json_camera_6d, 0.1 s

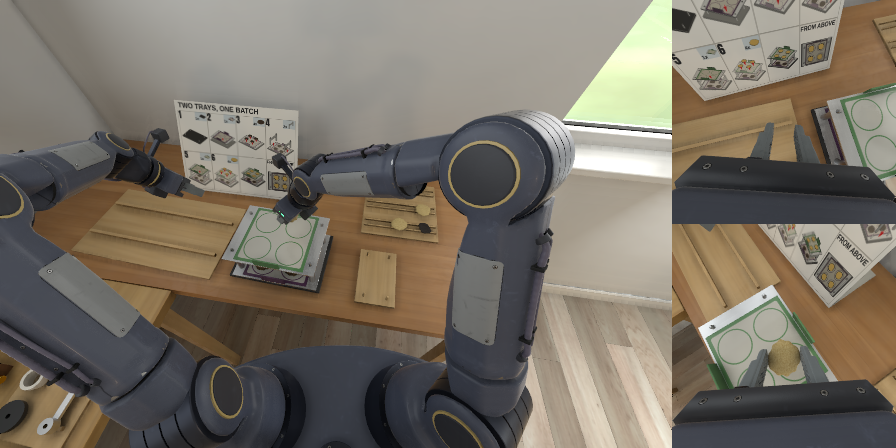R -123 -29 692, -39 27 88, 63 -62 46, 45. L -387 -94 721, 25 17 95, 86 40 -30, 28. Base. Camera 719, 0 -60 -80
{"right": {"position": [-0.123, -0.029, 0.692], "rotation": [-0.669, -0.739, -0.070, 0.634, -0.618, 0.465], "gripper": 0.045}, "left": {"position": [-0.387, -0.094, 0.721], "rotation": [0.436, -0.899, 0.046, 0.864, 0.403, -0.303], "gripper": 0.028}, "base": [0.000, 0.000, 0.000]}

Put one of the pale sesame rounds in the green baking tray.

{"right": {"position": [-0.169, 0.001, 0.681], "rotation": [-0.670, -0.739, -0.071, 0.632, -0.619, 0.466], "gripper": 0.045}, "left": {"position": [-0.387, -0.094, 0.721], "rotation": [0.436, -0.899, 0.046, 0.863, 0.403, -0.303], "gripper": 0.028}, "base": [0.000, 0.000, 0.000]}
